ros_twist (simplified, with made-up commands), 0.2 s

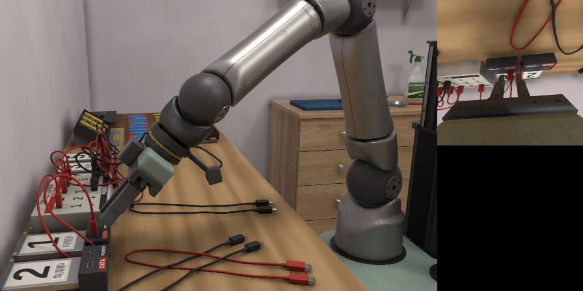R 590 213 65, 65 1 -76, -2 100 0, 24. Camera 538 867 335, -17 -95 -25, -99 17 0

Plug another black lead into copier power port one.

twist: {linear: {x: -0.118, y: -0.016, z: 0.097}, angular: {x: 0.00, y: 0.63, z: -0.05}}
gripper: {position: 0.024}
